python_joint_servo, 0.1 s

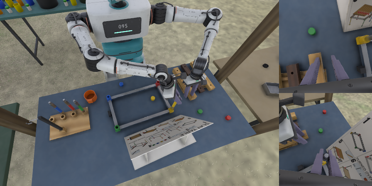R joints 92 -10 -98 61 89 -50 11, 532 239 175, 26 50 -83, 89 -46 0, 15. L joints 98 70 -117 108 78 -63 45, 462 373 71, 20 2 -98, 8 -100 0, 40. Torso joints 388. Base. Camera 806 -91 854, -48 15 -86, 25 97 3
right.servo_j([1.602, -0.181, -1.704, 1.072, 1.551, -0.878, 0.197])
right.gripper.move(0.015)
left.servo_j([1.718, 1.221, -2.039, 1.879, 1.364, -1.092, 0.793])
left.gripper.move(0.040)
torso.move(0.388)
base.move(0.000, 0.000, 0.000)

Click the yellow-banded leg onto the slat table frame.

right.servo_j([1.573, -0.185, -1.718, 1.064, 1.529, -0.856, 0.199])
right.gripper.move(0.000)
left.servo_j([1.717, 1.221, -2.039, 1.876, 1.366, -1.090, 0.790])
